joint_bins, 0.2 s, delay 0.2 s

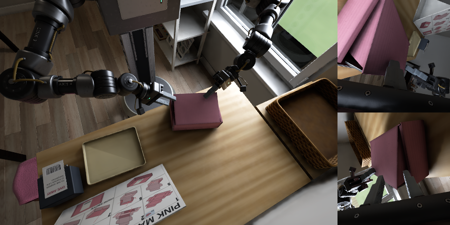R joints 67 41 -86 120 -29 -21 -12, 493 -37 128, 32 76 -57, -22 -53 -82, 41. L joints 75 49 -93 105 -29 12 -26, 535 132 127, 15 -81 -57, 10 -56 82, 0. Torso joints 733. Base. Camera 796 -209 720, -38 22 -90, 42 91 4

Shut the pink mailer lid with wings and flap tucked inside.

104 156 134 138 159 132 104 87 123 128 127 127 131 126 124 0 128 128 128 128
